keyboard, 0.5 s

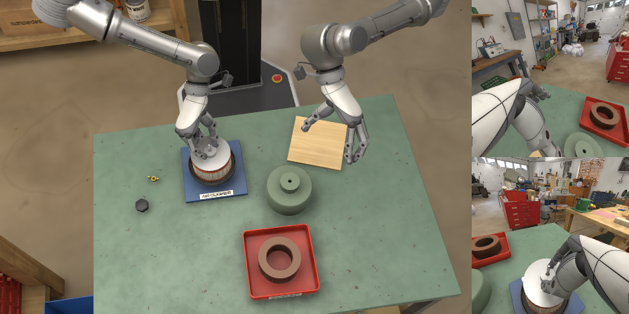R -111 1105 601, 35 88 -31, -67 0 -75, 14, tips 15 30 134, 17 71 136, 7 49 68, -11 47 60. L 175 998 551, -28 89 -36, -79 0 61, 104, tips 8 15 130, 24 -113 135, 7 -118 133, -11 -118 128. Base. Camera 1236, -3 89 46, 100 4 0

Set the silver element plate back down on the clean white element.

R> f6 thumb -2 -19 5 index -3 20 6
